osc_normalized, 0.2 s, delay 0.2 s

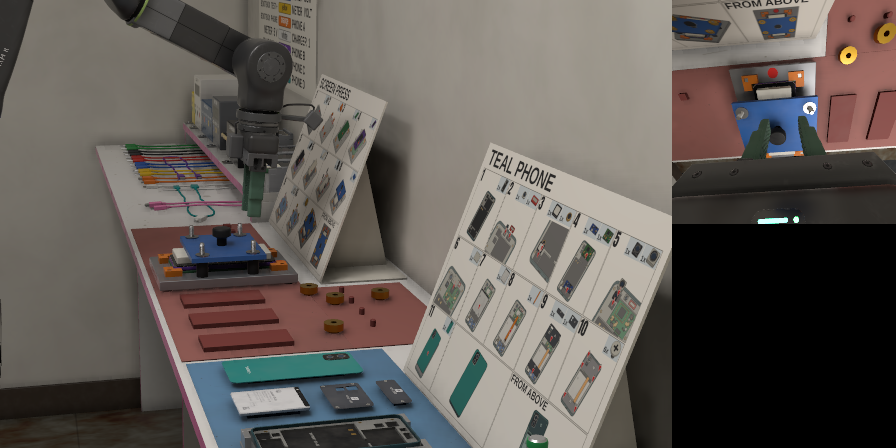R 560 21 115, -8 0 -100, -1 -100 0, 36. Base. Camera 206 -1673 498, 27 93 -23, 96 -28 1

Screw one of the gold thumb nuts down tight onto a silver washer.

[0.126, -0.245, -0.094, -0.003, -0.041, 0.001, 0.35, 0.000, 0.000, 0.000]
